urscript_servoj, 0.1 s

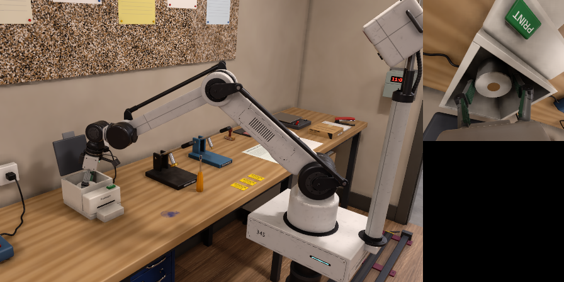R joints 63 52 120 5 76 -19, 443 -770 65, 18 -18 -97, 70 71 0, 85. Torso joints 243. Base. Camera 1157 442 751, -73 -59 -33, -64 77 4
servoj([1.1006, 0.9124, 2.0918, 0.0793, 1.3229, -0.3316])
rq_move(83)
set_torso([0.243])
set_base([0.000, 0.000, 0.0000])

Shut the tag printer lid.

servoj([1.1020, 0.8548, 1.9915, 0.0775, 1.3225, -0.3241])
rq_move(164)
